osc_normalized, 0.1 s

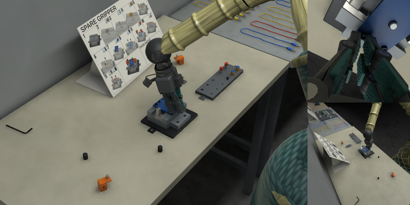R 687 -294 86, -27 -11 -96, 39 -92 0, 8. Base. Camera -110 747 1164, 51 -59 -63, -75 -66 0

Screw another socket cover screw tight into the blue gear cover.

[-0.006, 0.023, 0.000, -0.001, -0.008, -0.353, 1.00, 0.000, 0.000, 0.000]
